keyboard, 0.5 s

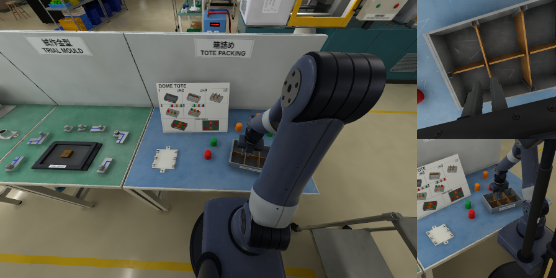R 194 630 370, 0 100 0, 98 0 -21, 15. Base. Camera 713, 0 80 59, 100 0 0

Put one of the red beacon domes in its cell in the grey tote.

> a96 r12 s3 q14 z45
